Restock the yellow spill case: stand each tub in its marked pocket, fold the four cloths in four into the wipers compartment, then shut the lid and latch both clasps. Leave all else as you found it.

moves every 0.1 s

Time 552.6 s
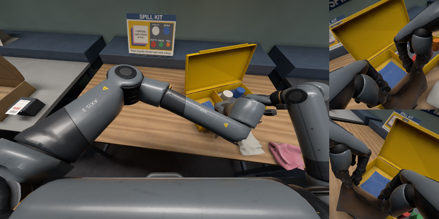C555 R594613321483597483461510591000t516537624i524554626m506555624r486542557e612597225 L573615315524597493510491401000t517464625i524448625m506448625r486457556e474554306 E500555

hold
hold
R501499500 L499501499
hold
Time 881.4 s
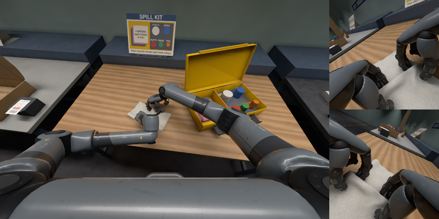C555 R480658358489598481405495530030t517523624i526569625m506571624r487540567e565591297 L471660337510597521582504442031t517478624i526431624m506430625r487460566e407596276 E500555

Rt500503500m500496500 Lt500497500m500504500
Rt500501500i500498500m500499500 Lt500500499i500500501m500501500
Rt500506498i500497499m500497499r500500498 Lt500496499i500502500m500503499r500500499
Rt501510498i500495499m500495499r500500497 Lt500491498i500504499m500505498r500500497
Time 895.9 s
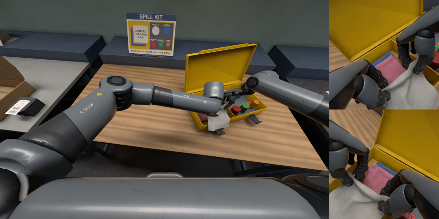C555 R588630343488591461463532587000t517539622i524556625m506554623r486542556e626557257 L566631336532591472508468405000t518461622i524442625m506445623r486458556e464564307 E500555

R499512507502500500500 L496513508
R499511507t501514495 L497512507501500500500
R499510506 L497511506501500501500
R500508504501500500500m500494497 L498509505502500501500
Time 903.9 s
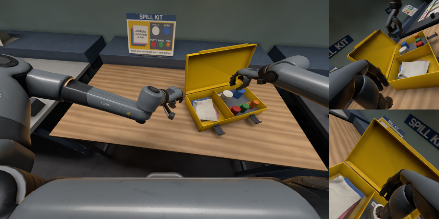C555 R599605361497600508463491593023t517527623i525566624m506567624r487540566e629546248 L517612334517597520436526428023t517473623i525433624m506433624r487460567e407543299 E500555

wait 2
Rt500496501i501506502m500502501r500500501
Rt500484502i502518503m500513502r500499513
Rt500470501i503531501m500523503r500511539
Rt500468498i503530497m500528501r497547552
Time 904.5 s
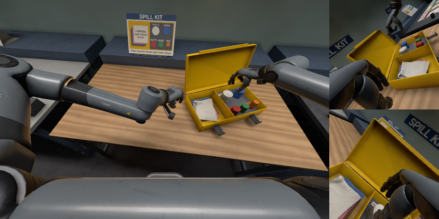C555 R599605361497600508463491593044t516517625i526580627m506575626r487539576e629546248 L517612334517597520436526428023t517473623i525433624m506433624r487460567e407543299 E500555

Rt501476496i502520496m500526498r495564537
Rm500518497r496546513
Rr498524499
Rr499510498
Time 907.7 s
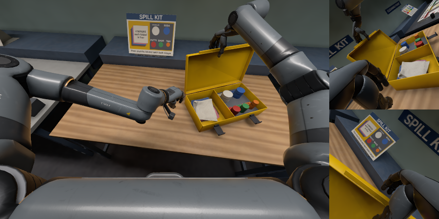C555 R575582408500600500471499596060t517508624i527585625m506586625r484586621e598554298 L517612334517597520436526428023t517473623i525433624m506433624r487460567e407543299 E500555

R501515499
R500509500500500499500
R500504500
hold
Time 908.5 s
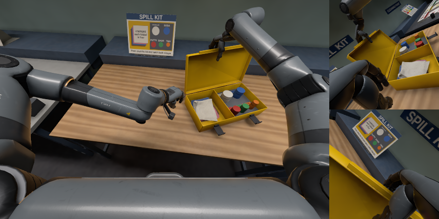C555 R575586407501600500471500596058t517509624i527583625m506584625r484584621e598556297 L517612334517597520436526428023t517473623i525433624m506433624r487460567e407543299 E500555

R502499492501500501500i500495500m500495500r500495500
R502498492t500504500i500496500m500495500r500495500
R502498492501500501500
R503498492502500501500t500504500i500499500r500499500
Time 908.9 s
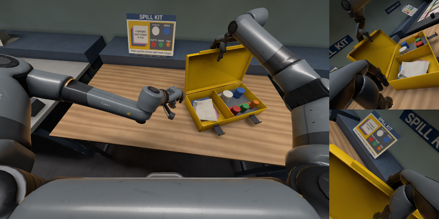C555 R576586404500600502471498596048t517514624i526578625m506578625r485579621e602557294 L517612334517597520436526428023t517473623i525433624m506433624r487460567e407543299 E500555

R503498490503500501500t500501500i500499500r500499500
R503497489503500501500t500506499i500496499m500498499
R503497488502500501500t501511498i499493499m500497499r500498500
R504498488502500501500t499500500i500499500m500499500r500499500
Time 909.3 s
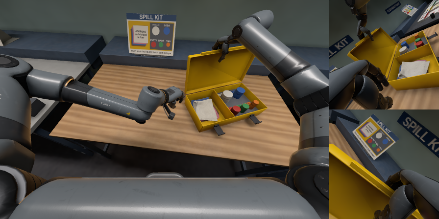C555 R577585400498600506471494596039t517521623i526575624m506576624r485578621e608558289 L517612334517597520436526428023t517473623i525433624m506433624r487460567e407543299 E500555

R504498488503500501500t500496501i500502501
R503499488503500501500
R504498486503500501500i500501500e514497484
R504498485503500501500t500499500
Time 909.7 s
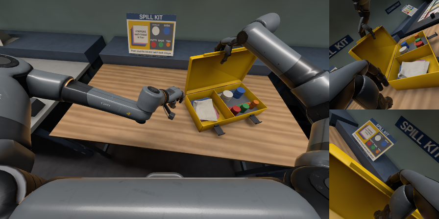C555 R579584394497599511472489595043t517517624i526577625m506577625r485577621e614558282 L517612334517597519436526428023t517473623i525433624m506433624r487460567e407543299 E500555

R504499485504500501500
R505499485504500501500
R505500483504500501500
R505500482504500502500
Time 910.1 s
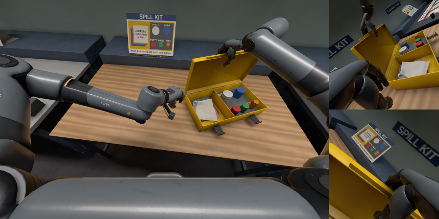C555 R581583388496598517472483594044t517517624i526577625m506577625r485577621e620557273 L517612334517597520436526428023t517473623i525433624m506433624r487460567e407543299 E500555

R506502480505500502500
R507502479505500502500
R507503477506500502500
R507505476507500502500
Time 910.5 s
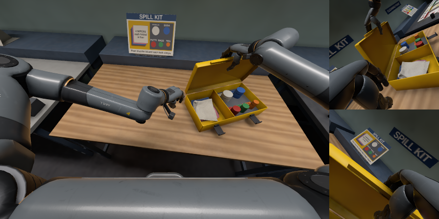C555 R583584381493597524473475593044t517517624i526577625m506577625r485577621e625554261 L517612334517597520436526428023t517473623i525433624m506433624r487460567e407543299 E500555

R507507475508500502500
R508507475508500503500
R507509475508500503500
R506511475508499503500
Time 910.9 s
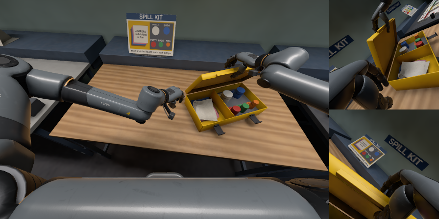C555 R587587369490592537474461589044t517516624i526577625m506577625r485577621e629547245 L517612334517597520436526428023t517473623i525433624m506433624r487460567e407543299 E500555

R504514475508499503500
R505515476508499503500
R507515477508500503500
R509515477508500502500
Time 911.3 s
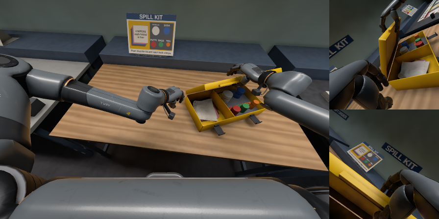C555 R589593359485586548475450583044t517516624i526577625m506577625r485577621e630555231 L517612334517597520436526428023t517473623i525433624m506433624r487460567e407543299 E500555

R508516478508500502500t500501499
R507517479509500503500
R506518481509500503500
R506518482508501502500
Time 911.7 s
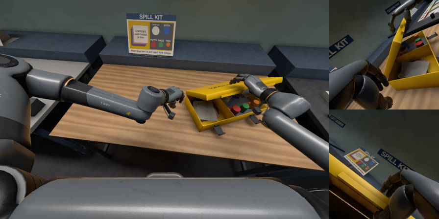C555 R592600350482579559477438575044t517516623i526577625m506577625r485577621e625571217 L517612334517597520436526428023t517473623i525433624m506433624r487460567e407543299 E500555

R505519483507500502500
R504519485507500502500
R504518487507500502500t499502501
R504516488506500502500
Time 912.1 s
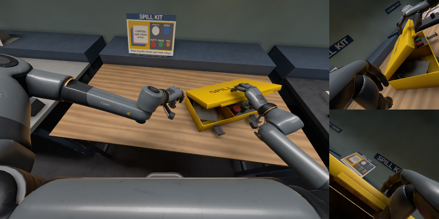C555 R594608343480571568479429568044t517516623i526577625m506577625r485577621e617582207 L517612334517597520436526428023t517473623i525433624m506433624r487460567e407543299 E500555

R503516489505500502500
R502516491505500502500
R502514492505500502500
R502514492504500502500t501501500
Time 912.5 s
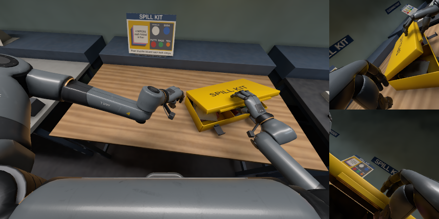C555 R595614339479564573482424562044t516517624i526577625m506577625r485577621e612587203 L517612334517597520436526428023t517473623i525433624m506433624r487460567e407543299 E500555

R502513493504500501500
R502512494504499501500
R501511495503500501500
R501510496503500501500t500501499
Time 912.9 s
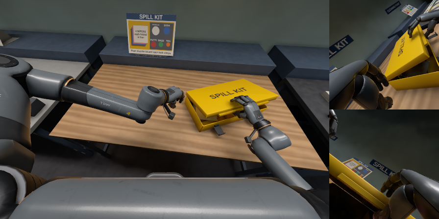C555 R596620337477560577483420557044t517517624i526577625m506577625r485577621e609590201 L517612334517597520436526428023t517473623i525433624m506433624r487460567e407543299 E500555

R501509496503500501500
R501507497
R500504498
Rt500502500
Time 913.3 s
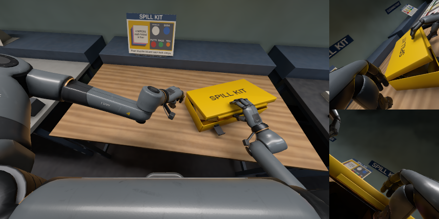C555 R596623336477557579484418555044t517516623i526577625m506577625r485577621e608592201 L517612334517597520436526428023t517473623i525433624m506433624r487460567e407543299 E500555

R500499500500500500500
R500499500
hold
R500502498
R501504496501500500500
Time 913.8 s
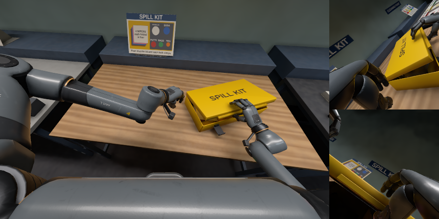C555 R596623335477557579484418554044t517517623i526577625m506577625r485577621e608592201 L517612334517597520436526428023t517473623i525433624m506433624r487460567e407543299 E500555

R502506494
R502506493
R502506494t500502501
R501506494
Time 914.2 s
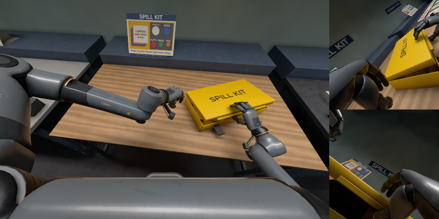C555 R597626333477556579484417554044t517516624i526577625m506577625r485577621e607592199 L517612334517597520436526428023t517473623i525433624m506433624r487460567e407543299 E500555

R501506494
R501506495
R502505495
R502505495t500502499
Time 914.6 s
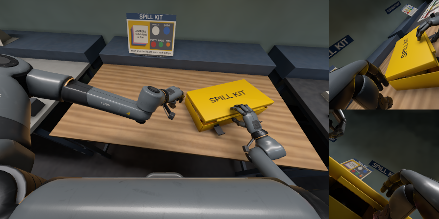C555 R598629330477556579484417554044t517517624i526577625m506577625r485577621e607591198 L517612334517597520436526428023t517473623i525433624m506433624r487460567e407543299 E500555

R501505495
R501505495
R501504495
R501504495
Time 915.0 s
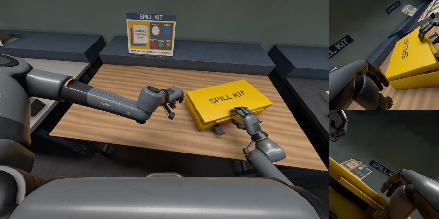C555 R598631328477556579484417554044t517517624i526577625m506577625r485577621e606591198 L517612334517597520436526428023t517473623i525433624m506433624r487460567e407543299 E500555

R501504496
R501504496
R501503497
R501504497
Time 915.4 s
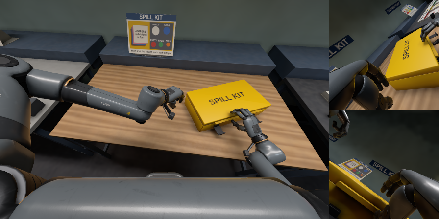C555 R599633327477556579484417554042t517518623i526577625m506577625r485577621e606591197 L517612334517597520436526428023t517473623i525433624m506433624r487460567e407543299 E500555

R501505497t500499500
R501505496
R501504496
R501503497
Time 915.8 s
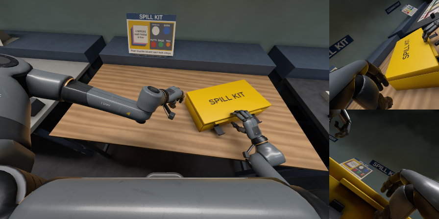C555 R599635325477556579484417554043t517517623i526577625m506577625r485577621e606591197 L517612334517597520436526428023t517473623i525433624m506433624r487460567e407543299 E500555

R500502498
hold
R500500500
hold
R500500499t500497500i500502500m500503500r500502500
R500500496501500500500t500491500i501508500m500509500r499508500
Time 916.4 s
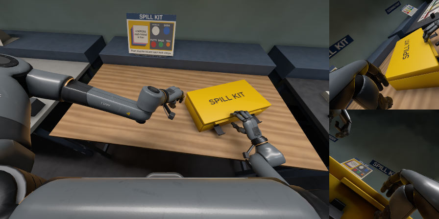C555 R600635325477556579484417554044t517517623i526578625m506577625r485578621e605591196 L517612334517597520436526428023t517473623i525433624m506433624r487460567e407543299 E500555

R500500493t500486500i501513500m500514500r499513500
R500501489501500501500t500483500i502516500m500516500r499516500
R500501486501500501500t500483500i501516500m500517500r498517500
R500501485502500501500t500484498i501514499m500516500r499516500
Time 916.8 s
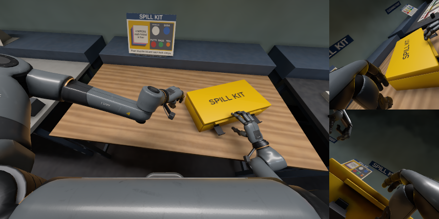C555 R600635321476555580484416553083t516497624i528597625m506596625r483597622e604590193 L517612334517597520436526428023t517473623i525433624m506433624r487460567e407543299 E500555

R499501484502500500500i501509498
R497502485502500500500
R496503485502499501500
R493504487502499501500
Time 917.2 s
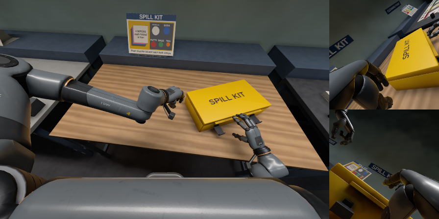C555 R599636314476552582485415550096t516488622i529602625m506607625r482607621e602588189 L517612334517597520436526428023t517473623i525433624m506433624r487460567e407543299 E500555

R490505489502500501500
R487505492
R486506494502500500500
R486506496
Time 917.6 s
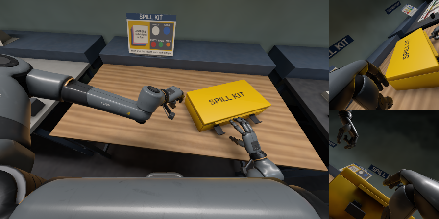C555 R594638310475550583486413548096t516488622i529602625m506607625r482607621e599589187 L517612334517597520436526428023t517473623i525433624m506433624r487460567e407543299 E500555

R486506497501500501500
R486506497501500501500
R486506498
R487505502501500500500
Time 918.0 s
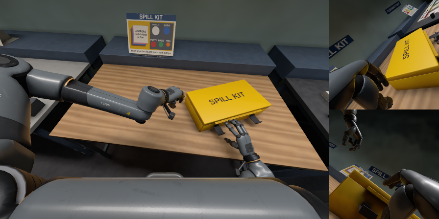C555 R587641309475548584486412546096t516488622i529602625m506607625r482607621e595592186 L517612334517597520436526428023t517473623i525433624m506433624r487460567e407543299 E500555

R489503506
R493502509501499500500
R496502510
R497501510500500500500
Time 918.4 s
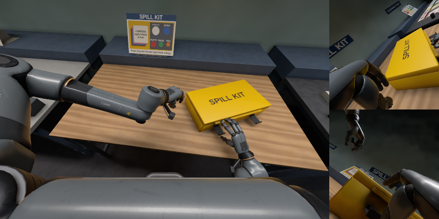C555 R584642312475547585486412545096t516488622i529602625m506607625r482607621e594595188 L517612334517597520436526428023t517473623i525433624m506433624r487460567e407543299 E500555

R497500510
R497500508
R498501506
R499501504
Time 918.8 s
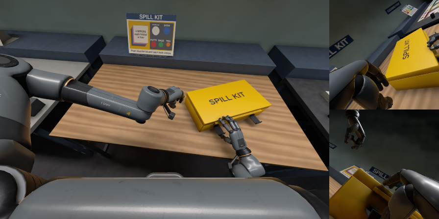C555 R583642316475547585486412545096t516487622i529602625m506607625r482607621e594597191 L517612334517597520436526428023t517473623i525433624m506433624r487460567e407543299 E500555

hold
R500499500
hold
hold
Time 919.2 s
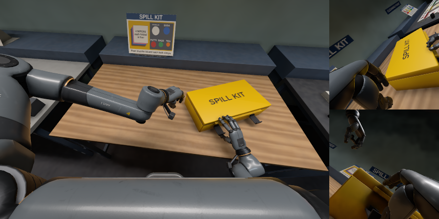C555 R583642316475547585486412545096t517487621i529602625m506607625r482607621e594597191 L517612334517597520436526428023t517473623i525433624m506433624r487460567e407543299 E500555

hold
Rt501500500
R500500500
Rt501501500
hold
hold
hold
Rt499499501
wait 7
Rt500501501
hold
Rt500502500
hold
Rt500502500
Rt500500501
Rt500499501
hold
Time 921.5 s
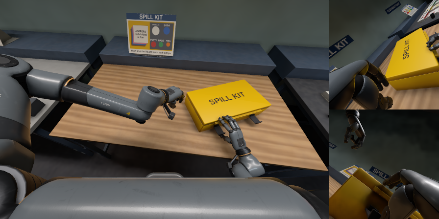C555 R583642316475547585486412545096t517486621i529602625m506607625r482607621e594597191 L517612334517597520436526428023t517473623i525433624m506433624r487460567e407543299 E500555

hold
R499497502
R499494503t500504502
R499491503
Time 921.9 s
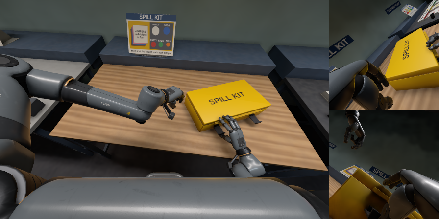C555 R583642317475547584486412545096t517484620i529602625m506607625r482607621e594597190 L517612334517597520436526428023t517473623i525433624m506433624r487460567e407543300 E500555

R499490503t500506502
R499489503
R499489502t500505502
R499488503
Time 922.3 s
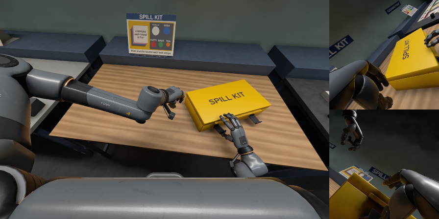C555 R583638317475548584486412545096t517487622i529602625m506607625r482607621e594595189 L517612334517597520436526428023t517473623i525433624m506433624r487460567e407543300 E500555

R499489503
R499489503
R499490503
R499490503t501500500
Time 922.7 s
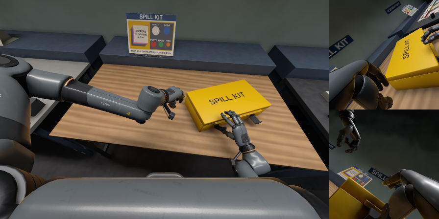C555 R582633318475547584486412545096t517490623i529602625m506607625r482607621e595595188 L517612334517597520436526428023t517473623i525433624m506433624r487460567e407543299 E500555

R499491504
R498491505t500499500
R498491505
R498493505
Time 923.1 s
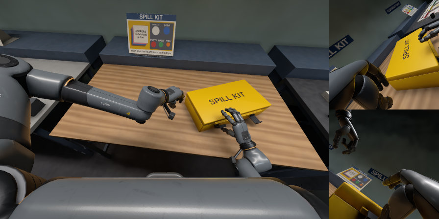C555 R582629320475547584486412545096t517488622i529602625m506607625r482607621e595594188 L517612334517597520436526428023t517473623i525433624m506433624r487460567e407543299 E500555

R498494505
R499495505
R499496505
R499497505
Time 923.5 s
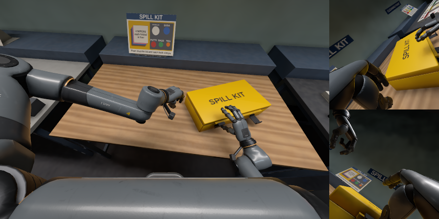C555 R581626322475547585486412545096t517487622i529602625m506607625r482607621e595595189 L517612334517597520436526428023t517473623i525433624m506433624r487460567e407543299 E500555

R499498504
R499499503t500499500
R499499503
R499499502
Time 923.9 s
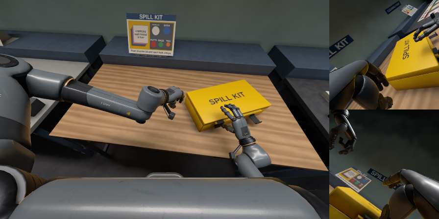C555 R581626324475547585486412545096t517487622i529602625m506607625r482607621e595596190 L517612334517597520436526428023t517473623i525433624m506433624r487460567e407543299 E500555

hold
hold
R501501496
R503501492t500501501
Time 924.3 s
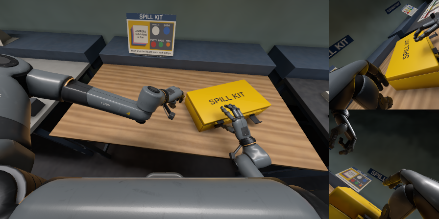C555 R581626323475547584486412545096t517487622i529602625m506607625r482607621e595596190 L517612334517597520436526428023t517473623i525433624m506433624r487460567e407543299 E500555

R506501490
R508502489
R510503490
R512503492
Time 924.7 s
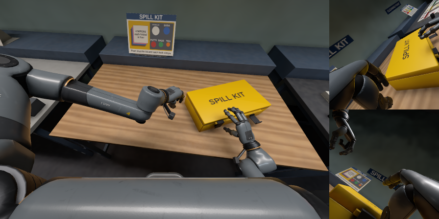C555 R585627319475547585486412545096t517488622i529602625m506607625r482607621e596593187 L517612334517597520436526428023t517473623i525433624m506433624r487460567e407543299 E500555

R514503496500501500500
R515503499
R518504501500501500500
R522505502500501500500
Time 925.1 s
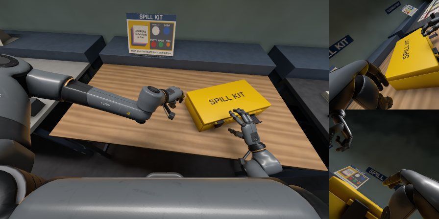C555 R592628318476547585487412545096t517487622i529602625m506607625r482607621e598591188 L517612334517597520436526428023t517473623i525433624m506433624r487460567e407543299 E500555

R527505503500501500500
R531506503500502500500
R534507503500502500500
R535507503500502500500
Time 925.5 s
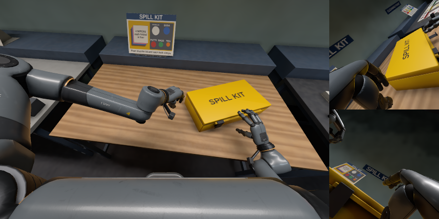C555 R604631319478547585488412545096t517487622i529602625m506607625r482607621e602591192 L517612334517597520436526428023t517473623i525433624m506433624r487460567e407543299 E500555

R535507504500502500500
R536507504500502500500
R536507504500502500500
R536508503500502500500
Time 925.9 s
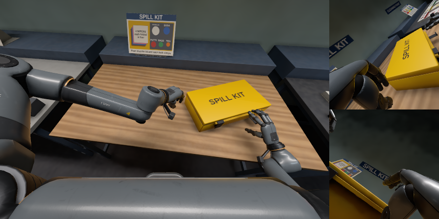C555 R622634321480547586489412545096t517487622i529602625m506607625r482607621e607591198 L517612334517597520436526428023t517473623i525433624m506433624r487460567e407543299 E500555

R535508503500502500500
R534507504499502500500
R531507506499502499500
R528508506500502499500
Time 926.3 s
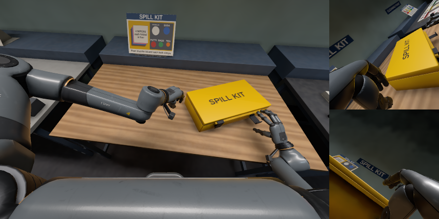C555 R636638323482547586490412546096t517487622i529602625m506607625r482607621e611591206 L517612334517597520436526428023t517473623i525433624m506433624r487460567e407543299 E500555

R523508506
R519506506500501500500
R516505506
R515505506
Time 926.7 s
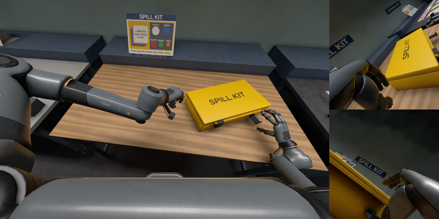C555 R644640326483547587491412546096t517487622i529602625m506607625r482607621e613593214 L517612334517597520436526428023t517473623i525433624m506433624r487460567e407543299 E500555

R511505509500501500500
R507504512
R501503512
R498501511
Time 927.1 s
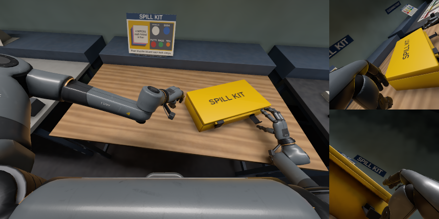C555 R646642331483547587491411546096t517487622i529602625m506607625r482607621e613595221 L517612334517597520436526428023t517473623i525433624m506433624r487460567e407543299 E500555

R497501509
R497501509
R498501508
R499500507
